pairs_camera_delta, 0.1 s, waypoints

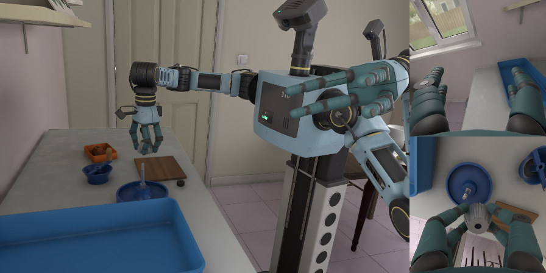R -180 32 917, -6 94 32, -63 -28 72, 28, tips 19 -22 130, 19 23 131, -19 23 131, -19 -23 130. L 172 -52 422, -89 29 -36, -39 -6 92, 112, tips 19 66 131, 19 -66 131, -19 -66 131, -19 66 131. Base. Camera 495, 7 -95 -31

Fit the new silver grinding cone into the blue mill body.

R: position x=-3 y=+27 z=-30 rotation rx=-0.4 ry=+0.1 rz=+0.7 grip=-15 thumb thumb_x=+0 thumb_y=+26 thumb_z=-12 index index_x=+0 index_y=-40 index_z=-24 middle middle_x=+0 middle_y=-40 middle_z=-23 ring ring_x=+0 ring_y=+41 ring_z=-24 | L: position x=+0 y=+0 z=+0 rotation rx=-0.1 ry=+0.0 rz=+0.1 | base forward=+0 left=+0 turn_left=+0.0
